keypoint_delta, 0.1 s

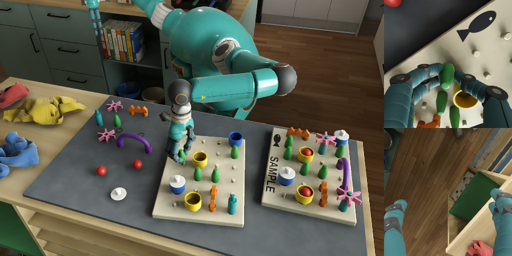R -447 603 1441, 0 100 -1, 28 -1 -96, 126, tips 0 -75 146, 12 74 147, -12 74 147. L -45 732 728, -2 100 -2, 68 3 73, 15, tips 0 16 144, 12 -16 146, -12 -17 146. Base. Camera 1661, -1 65 76, 100 2 0

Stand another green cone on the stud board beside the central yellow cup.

R500500500 L500502500490500489510501511t500475487i500521491m500521491 B500500500
